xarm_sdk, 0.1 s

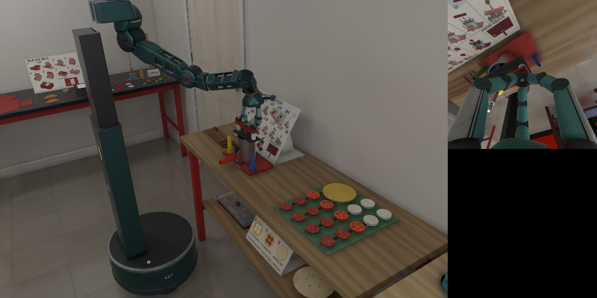R 478 -421 238, 0 0 -100, -86 -51 0, 21, tips 0 -20 152, 17 10 152, -15 9 152. Base. Camera -345 -1714 906, 40 79 -46, 88 -48 -5
arm.set_servo_cartesian([477.6, -421.2, 237.7, 179.9, -0.2, -59.4])
arm.set_gripper_position(122)
arm.move_thumb(0.0, -19.8, 152.2)
arm.move_index(16.8, 9.7, 152.0)
arm.move_middle(-15.3, 8.9, 151.5)
base.move(0.0, 0.0, 0.0)

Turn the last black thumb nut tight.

arm.set_servo_cartesian([478.5, -421.6, 231.7, 180.0, -0.2, -81.9])
arm.set_gripper_position(128)
arm.move_thumb(0.0, -20.0, 152.3)
arm.move_index(16.7, 9.3, 152.7)
arm.move_middle(-16.0, 9.8, 152.6)
